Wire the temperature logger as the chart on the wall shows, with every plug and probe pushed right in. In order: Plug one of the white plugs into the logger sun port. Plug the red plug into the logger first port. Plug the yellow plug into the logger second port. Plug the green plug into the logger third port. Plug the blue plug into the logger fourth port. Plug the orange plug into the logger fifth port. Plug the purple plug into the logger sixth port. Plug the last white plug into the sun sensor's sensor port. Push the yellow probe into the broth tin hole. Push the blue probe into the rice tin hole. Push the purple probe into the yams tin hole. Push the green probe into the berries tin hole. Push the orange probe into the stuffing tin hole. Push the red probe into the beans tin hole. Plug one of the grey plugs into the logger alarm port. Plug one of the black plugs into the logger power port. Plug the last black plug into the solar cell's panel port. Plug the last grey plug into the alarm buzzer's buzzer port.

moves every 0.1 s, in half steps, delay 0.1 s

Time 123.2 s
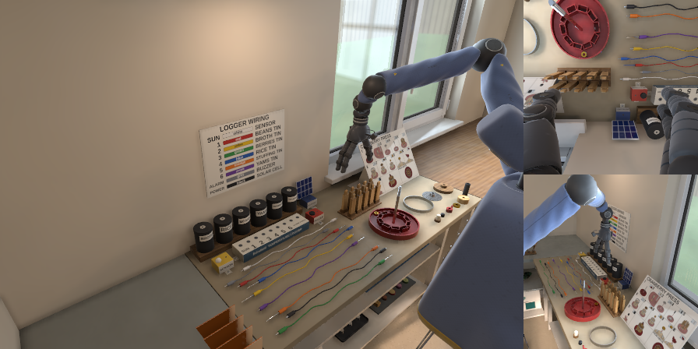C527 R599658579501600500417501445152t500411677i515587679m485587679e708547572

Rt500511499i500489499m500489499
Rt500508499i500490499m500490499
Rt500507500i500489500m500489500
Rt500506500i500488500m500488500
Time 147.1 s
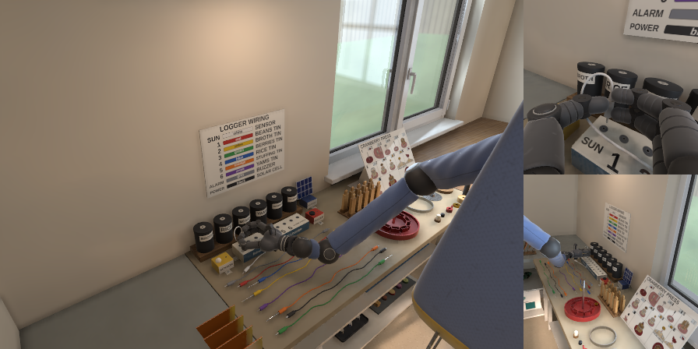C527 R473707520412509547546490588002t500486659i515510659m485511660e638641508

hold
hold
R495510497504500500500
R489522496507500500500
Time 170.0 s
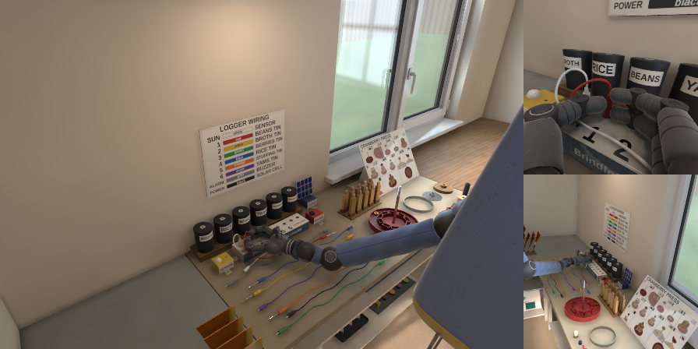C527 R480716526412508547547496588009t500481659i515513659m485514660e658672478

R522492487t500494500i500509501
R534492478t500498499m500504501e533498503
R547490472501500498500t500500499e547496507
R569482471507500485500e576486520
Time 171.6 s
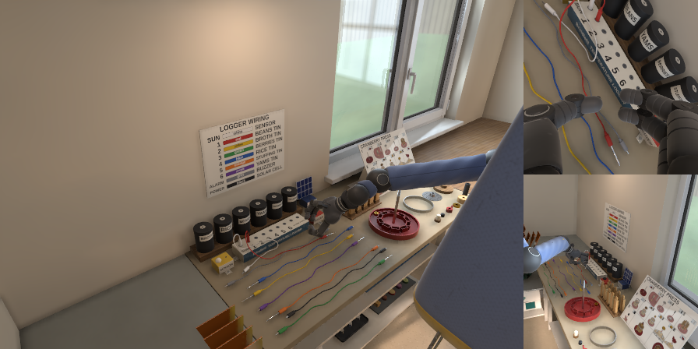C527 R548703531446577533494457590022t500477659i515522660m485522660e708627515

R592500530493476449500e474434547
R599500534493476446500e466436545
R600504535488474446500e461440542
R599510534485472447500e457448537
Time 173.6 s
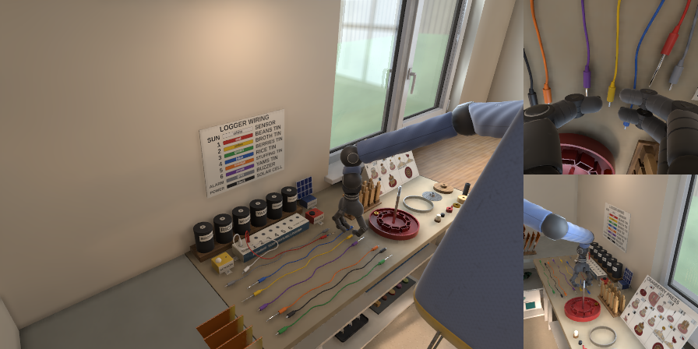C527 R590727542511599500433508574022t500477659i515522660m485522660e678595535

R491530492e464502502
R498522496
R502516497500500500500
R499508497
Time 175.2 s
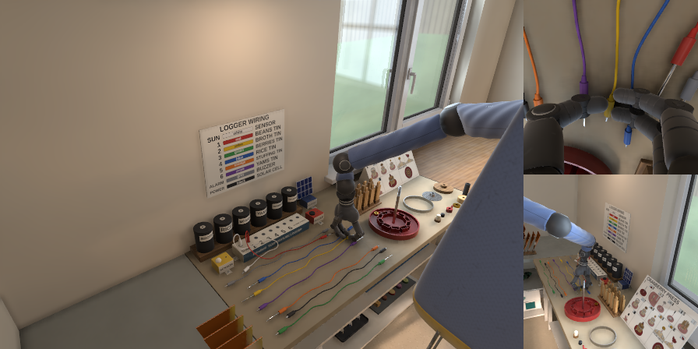C527 R589733542513599498433511574004t500485659i515512660m485511661e673596535

Ri500495500m500500499
Rt500502499i500500499m500498499
Rt500505498i500499498m500497498
hold
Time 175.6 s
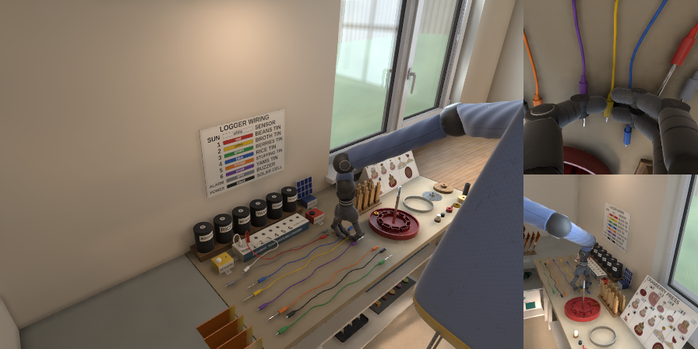C527 R589733542513599498433511574004t500484658i515510660m485511660e673596535

hold
Ri500499500
hold
hold
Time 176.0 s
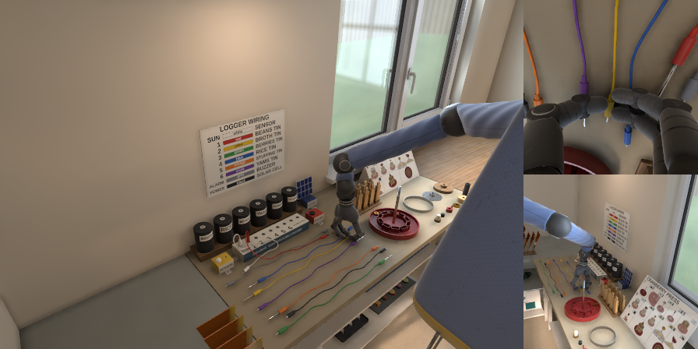C527 R590733542513599498433511574003t500485658i515511659m485511660e673596535

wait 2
Rt500506497i500496498m500494497
R498498499t500507496m500493497
Ri500495498
R498496496t500508496
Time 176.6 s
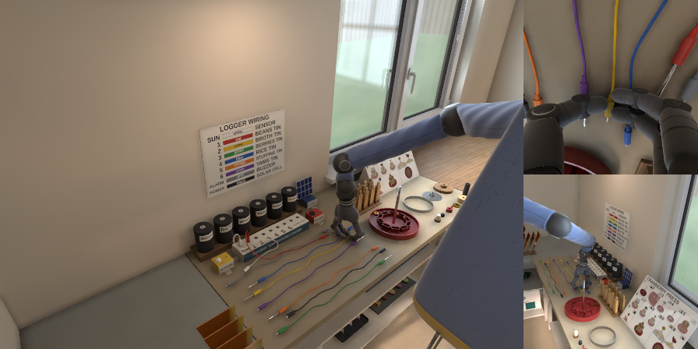C527 R589733542513599498433511574003t500485658i515510659m485511660e673596535

R494486494m500492496
R491474492t500509495i500495497
R484458488e486474508
R479442485502502501500t500510494i500493496m500490495e480450514
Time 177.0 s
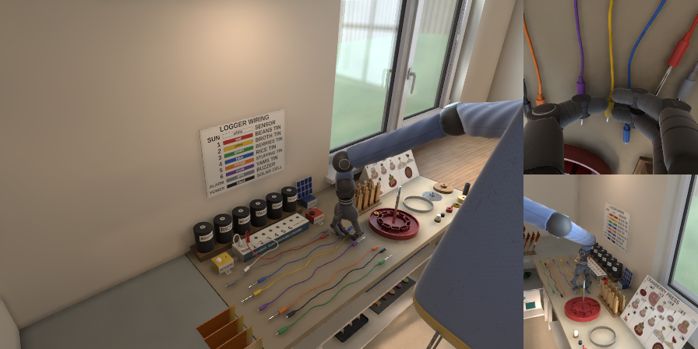C527 R588729541513599498433510574003t500485659i515510659m485511661e672593536

R467426480505512508500e499448513
R458418477511520516500e528464508
R444426476514524527500t500511493i500493496m500489494e546482502
R432440478516526535500e555510494
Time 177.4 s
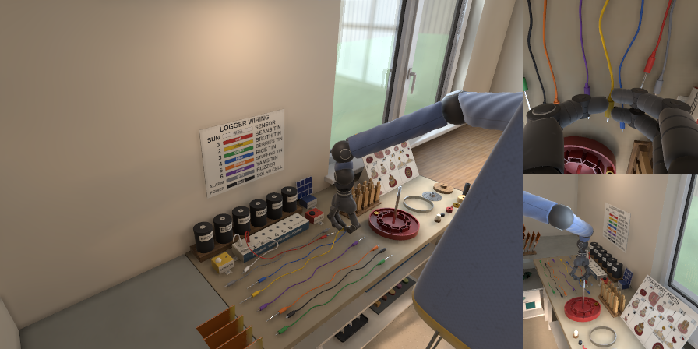C527 R580714537504600503441500581002t500485659i515510659m485511661e676584538

R417460478516522543500t500512493i500492496m500488494
R410478479519520546500
R407486479517522550500t500513492i500491495
R407490479513526552500t500514492m500487493e548558478
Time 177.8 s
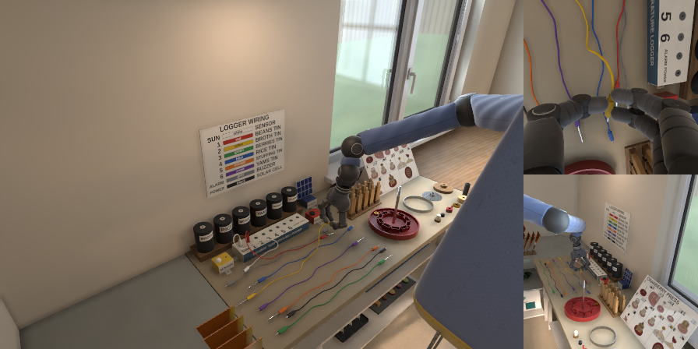C527 R561707533475595517459474587002t500485659i515509659m485511661e685592535

R406490481509530555500e546566474
R407492479505532557500t500515490i500490494m500486492e540576468
R414494483504528556500e535578465
R421494483503522553500e526578464
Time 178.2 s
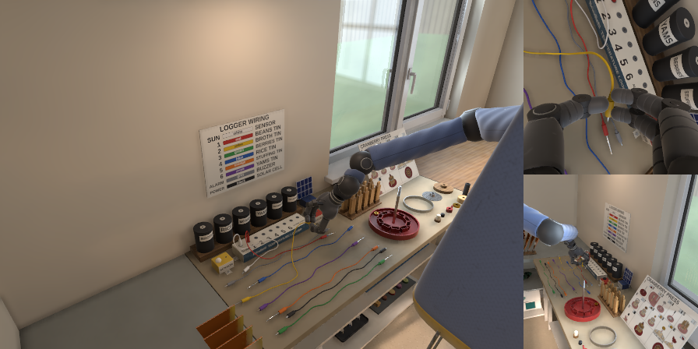C527 R540704530447579531493460591002t500486659i515509659m485511661e690606530

R423494484503520553500t500516490i500488494m500485492e511580462
R420496485503518553500e493584461
R417498483503514553500t500517489i500488493m500484491e475590457
R413500485503512558500e457600451
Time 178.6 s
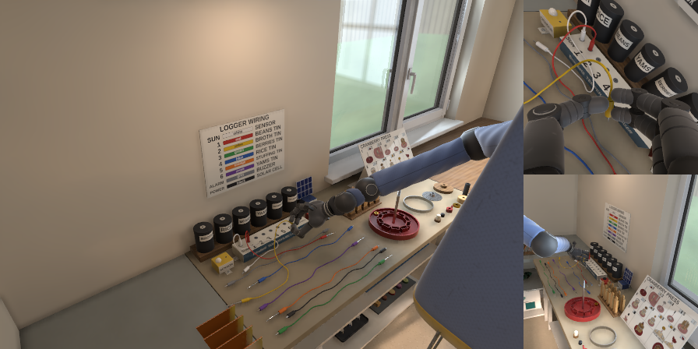C527 R521703527428557540521463591002t500486659i515509660m485511661e688622522

R408502489502512559500t500518488i500487492m500483490e438604444
R408510498500512558500e423606437
R411516507498510555500t500519487i500486491e418596434
R428524515496506546500e425582439
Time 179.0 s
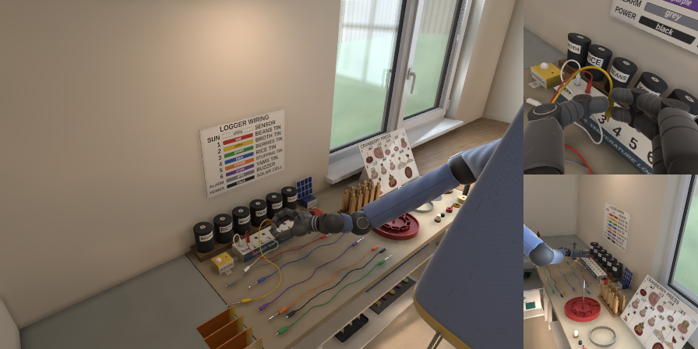C527 R501703526415526545540478589001t500486659i515509660m485511661e673642511

R445524518494504534500e437560450
R460522516496504519500e451536468
R472514511500502507500
hold
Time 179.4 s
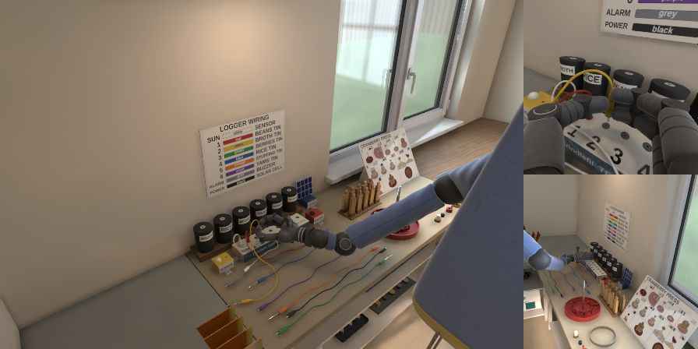C527 R489707530412510547546491588001t500486659i515509660m485511661e662650504

hold
hold
hold
hold
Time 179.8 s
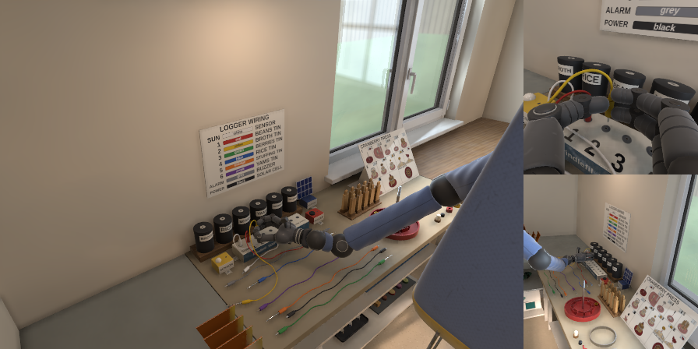C527 R489707531412509547546490588001t500486659i515509660m485511661e662651504

hold
R500498500
hold
hold
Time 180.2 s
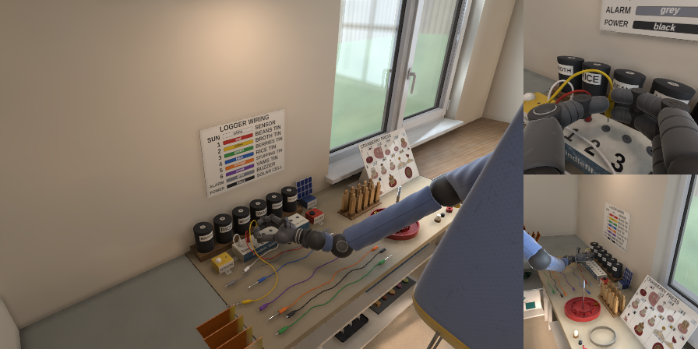C527 R489708531412509547546490588001t500486659i515509660m485511661e662651504

hold
R497508498496500502500
R497516498494500506500
R497518498
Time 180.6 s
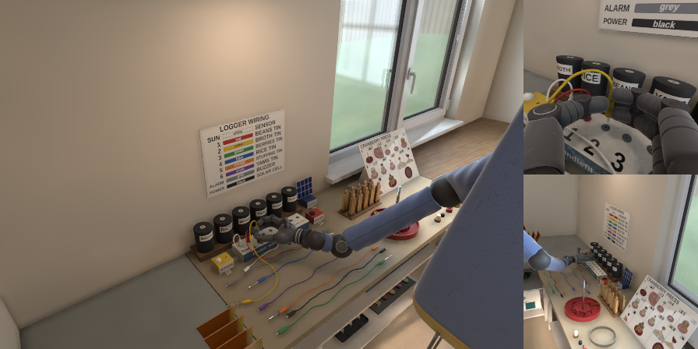C527 R488710531412509547546493588002t500486659i515509660m485511661e661652502

R496518500499500502500
R493514500
R494510499
R498506499
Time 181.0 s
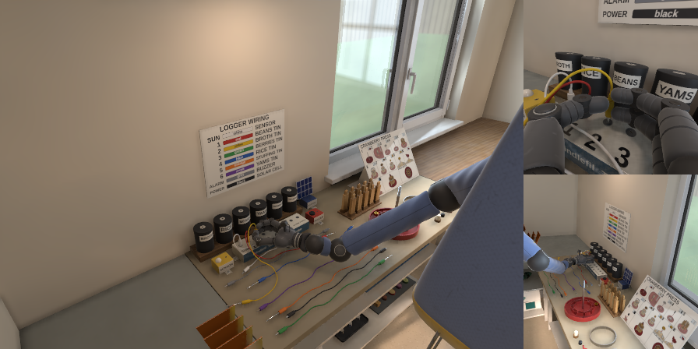C527 R487713532412508547546494588002t500486659i515509660m485511661e659654500

R501506498
R501508498e493498500
R502512497
R503514495
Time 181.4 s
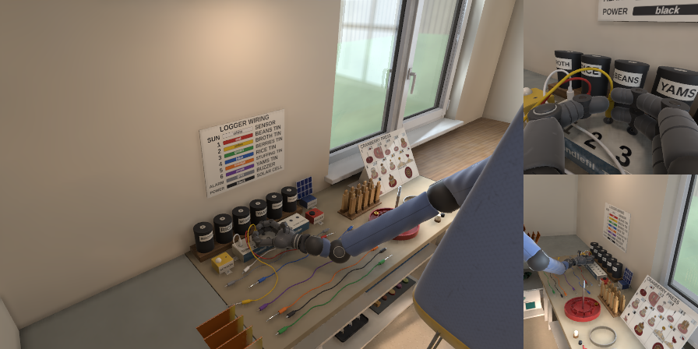C527 R487714532412508547546495588001t500486659i515509660m485511661e658654500

R505518496
R505514496
R506514494m500482489
R508514495
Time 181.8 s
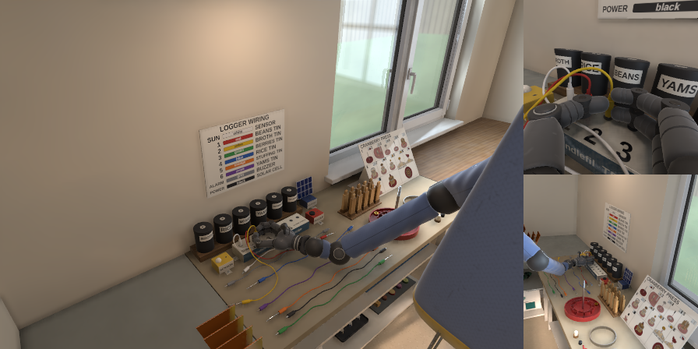C527 R487716532412507547547495588001t500486660i515509660m485511662e658655499

R506516494
R504512493
R502510492
R501510494
hold
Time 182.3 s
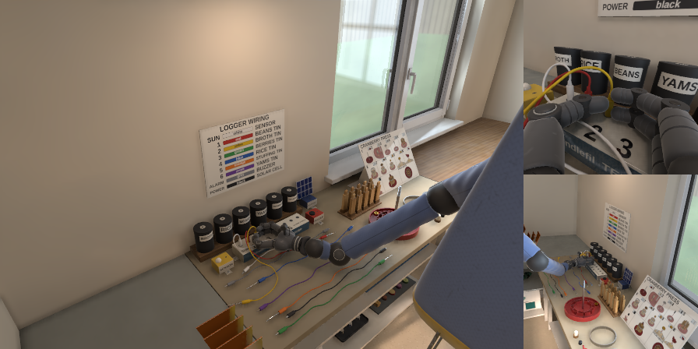C527 R487717532412507547547495588002t500486660i515509660m485511662e658656499

hold
hold
hold
R500504496t500517488i500488492m500484490
R500498496500500500500t500507494i500497496m500494494
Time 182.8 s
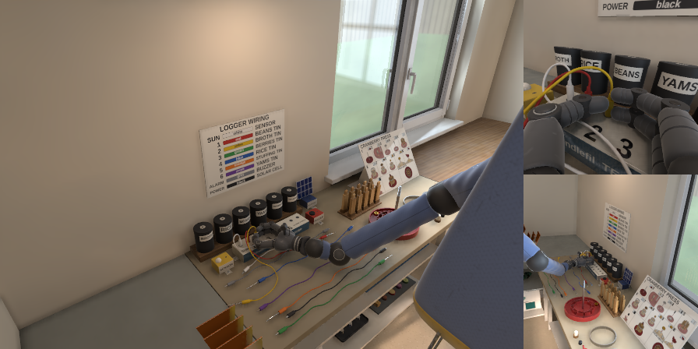C527 R487717532412508547547495588002t500486660i515509660m485511662e658655499

Rt500495499i500508499m500506497
R503498495t500491499i500512500m500510499
R512496491t500490500i500513501m500511500
R521494485t500494500i500507501m500510501e517496506
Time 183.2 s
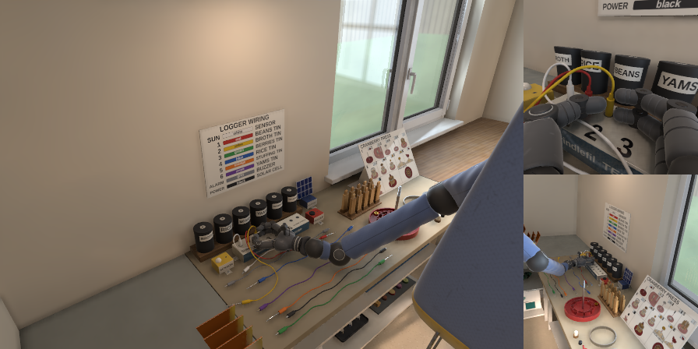C527 R488717531412508547547495588018t500478659i515519659m485519660e659656499

R534492478m500504500e529494506
R544490473502500497500m500501500e541492509
R549486464512498484500m500498500e549478523
R550482455524494468500t500501500e552460538
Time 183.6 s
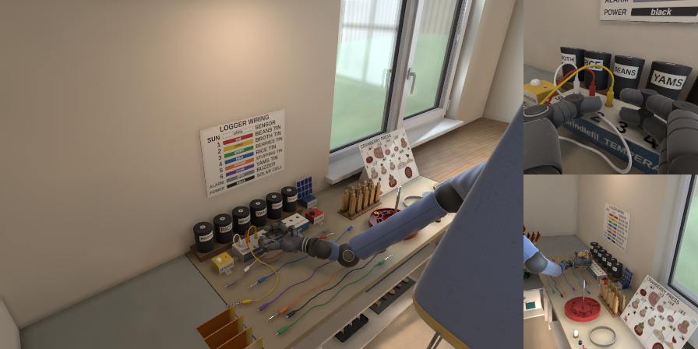C527 R498715526412511547546489588023t500476658i515522660m485523660e668653502

R542478446538488453500e540442550
R532472440548484443500e522432557
R519470434556478438500e502426559
R508470432560472436500e484422558
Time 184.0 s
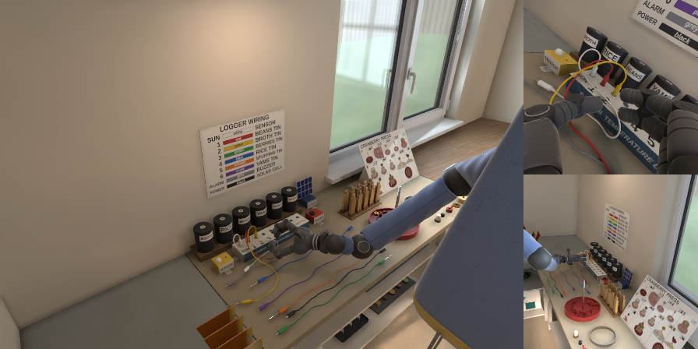C527 R506711513415530544523445581022t500477658i515522660m485522660e673640513

R502468431560466436500e468416558
R498468429557462436500e457414556
R495472427556458438500e447410552
R495476427553454439500e438412545
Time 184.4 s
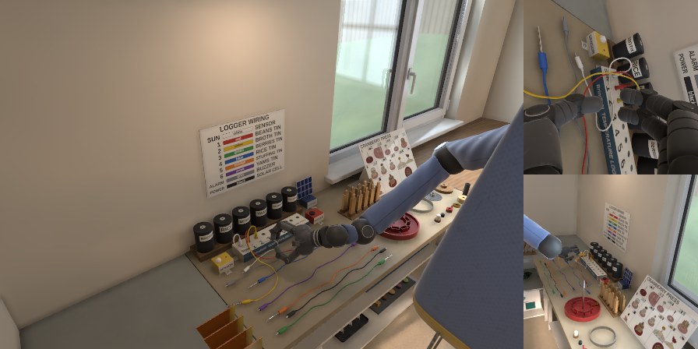C527 R507706498422549539472417548022t500477658i515522660m485522660e664623524

R497480428549452441500e436416536
R496484430546450443500e432428527
R496488432544448447500e429440518
R496492432540446449500e423452507
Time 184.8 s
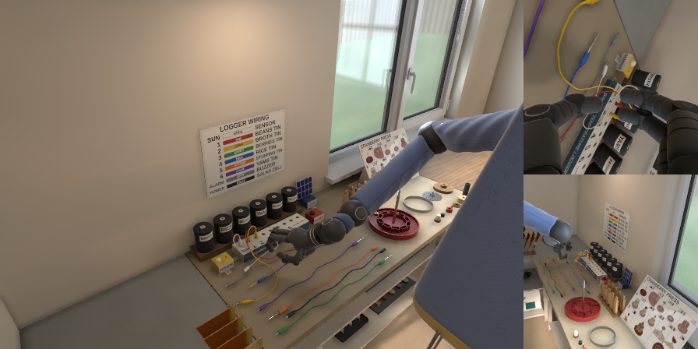C527 R507703484431565533431427500022t500477658i515522660m485521660e649607530

R496496432537442450500e411454500
R497498428538438448500e393448496
R498498426538432448500e376438486
R496498425535428449500e368428479
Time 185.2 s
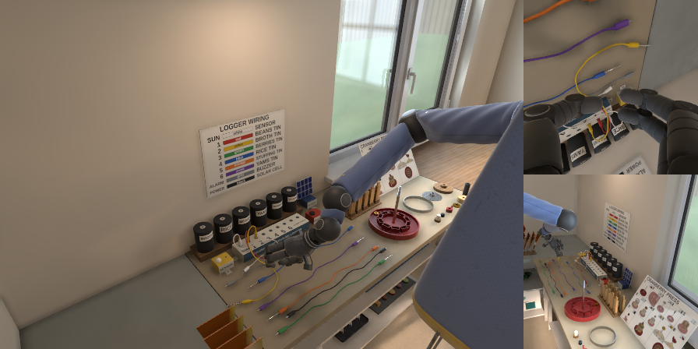C527 R507703469443578525424461447022t500477658i515522660m485521660e627596529

R495498427532426451500e370426471
R496498425528424454500e376426465
R496500425524422456500e385430459
R496500425521418457500e392436454
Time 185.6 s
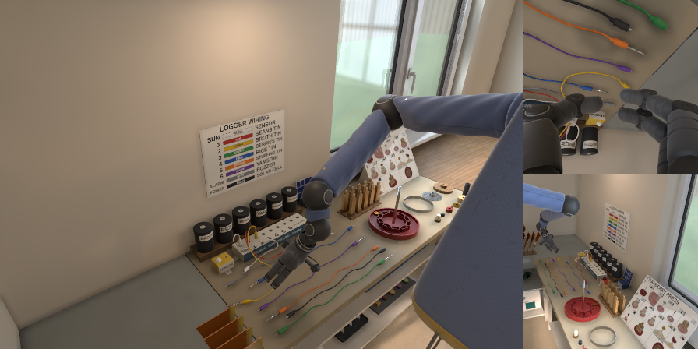C527 R507704453459590515461497408022t500477658i515522660m485521660e602581522

R498504426516416461500e405444452
R497512428513414463500
R495522431508416467500
R495530434504418470500
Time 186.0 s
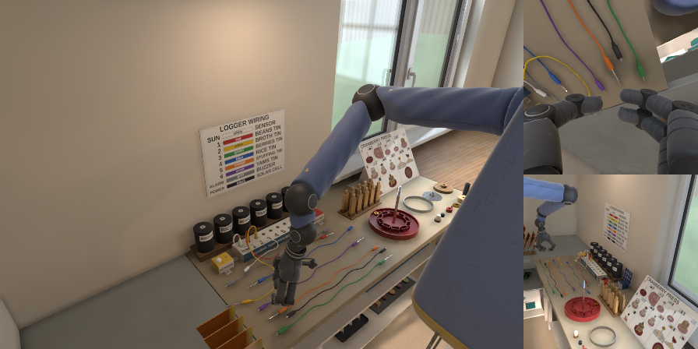C527 R507707438477597505524510404022t500477658i515522660m485521660e583572511

R497540440499428474500e436500447
R498546450495444478500e447512452
R497544458493464484500e465520465
R500534469495484492500
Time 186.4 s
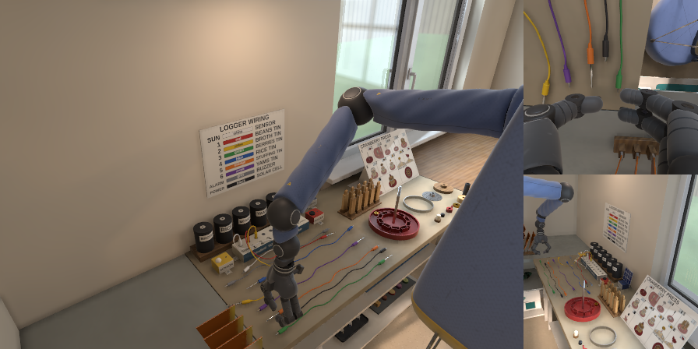C527 R507717427493600496563501423022t500477658i515522660m485521660e572574501

R501520482
R502506492
R502500497
hold
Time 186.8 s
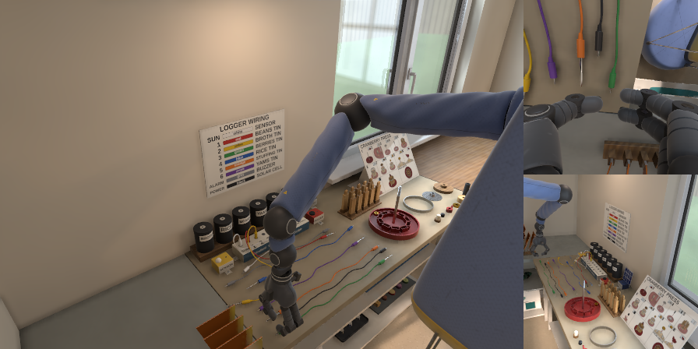C527 R507720425494600495565500424022t500477658i515522660m485521660e570576500

hold
R509514505
R518528513
R523534516500496500500
R521532515
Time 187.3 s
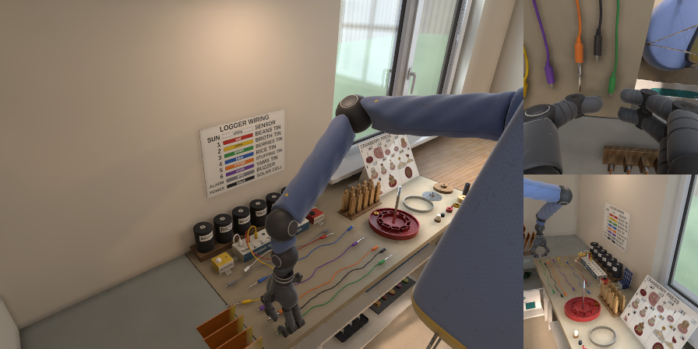C527 R510724427495600495565500424022t500477658i515522660m485521660e573579501

R514532511502496501500
R509532505
R504526500500500500500
R501518498t500503500i500496500m500496500e514530504
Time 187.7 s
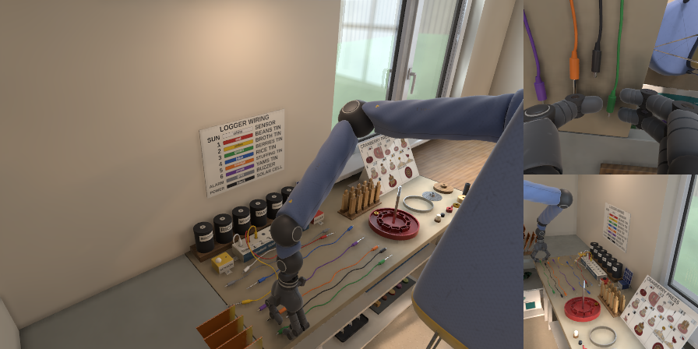C527 R513732429495600495567500426022t500477658i515522660m485521660e574584502

Rt500504500i500495500m500495500e513522506
Rt500504500m500495500
Rt500503500i500496501m500495500
Rt500503500i500496501m500495500
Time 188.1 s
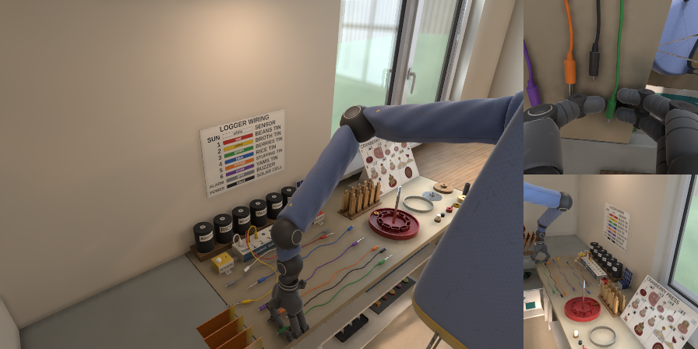C527 R513733429494600495567500425013t500481658i515517659m485517660e576587502

Rt500503500i500496501m500495500
Rt500504500i500496501m500495500
Rt500504500i500496501m500495500
Rt500499500i500496501m500501500
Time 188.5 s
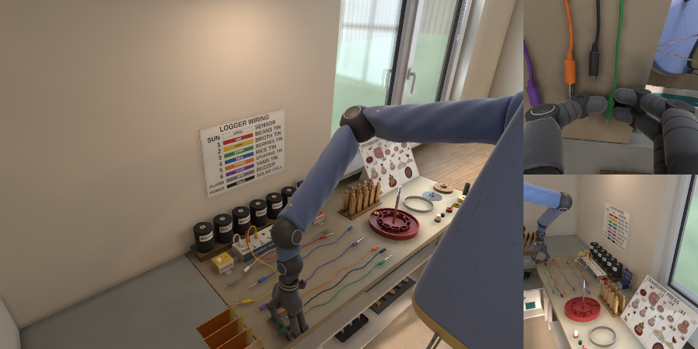C527 R513733429495600495567500425006t500484659i515513660m485512660e576586502

Ri500495500m500501499
Ri500495500
Ri500495500
Ri500495500
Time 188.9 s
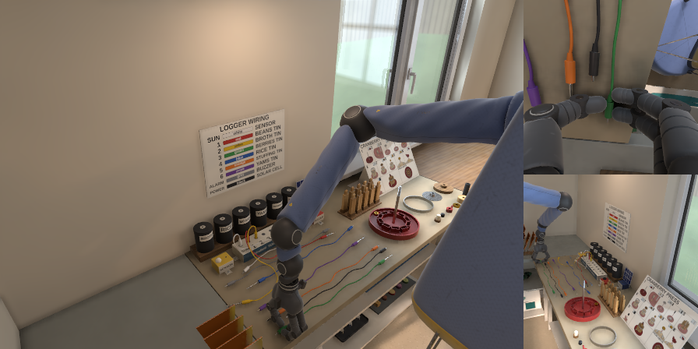C527 R513733429494600495567500425006t500482659i515509660m485513660e576586502

Ri500495500
Rt500503499i500499500m500499500
Rt500505498i500499499m500497499
Rt500509496i500496497m500494497
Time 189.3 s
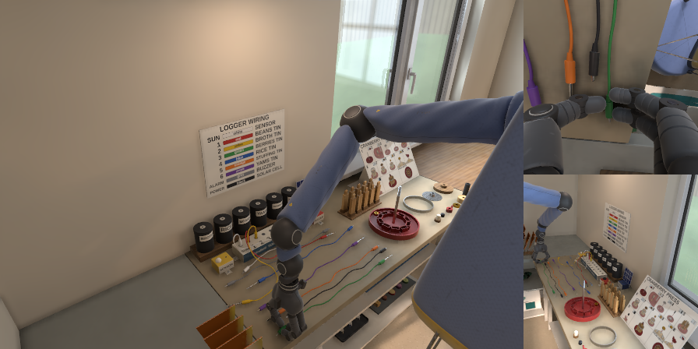C527 R513733429494600495567500425005t500482659i515507660m485513660e576586502

R501498498t500514492i500491494m500489494
Rt500517489i500487492m500486492
Rt500517490
R500492500i500486492m500486493
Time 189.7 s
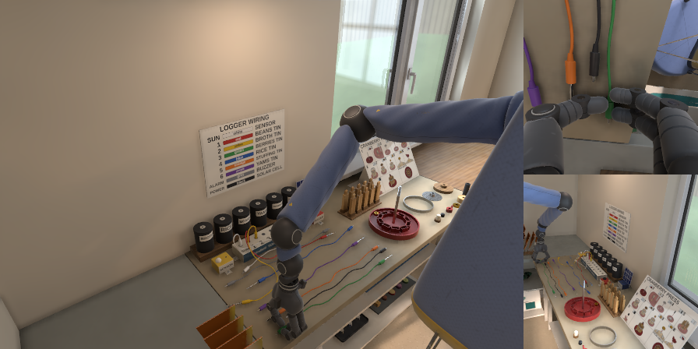C527 R513733429494600495567500425002t500485658i515508660m485512659e576586502

R502482504t500517489m500485492
R505470508t500518489i500485491
R508454514
R510440522502508504500
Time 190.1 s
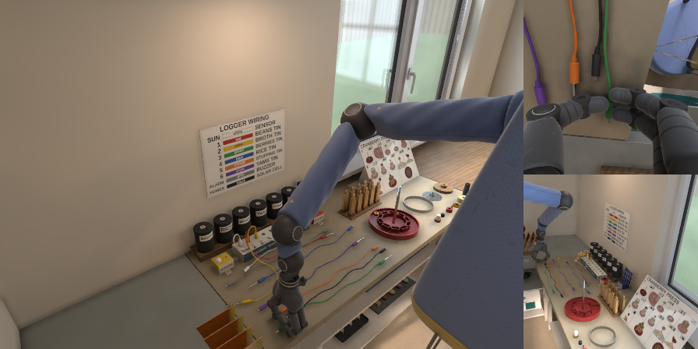C527 R514729431494600495567500425001t500486658i515508660m485512660e578582505

R512432526505526510500
R514434532506546517500e547470542
R512440542504562521500e558482547
R507450554499576525500e572500550
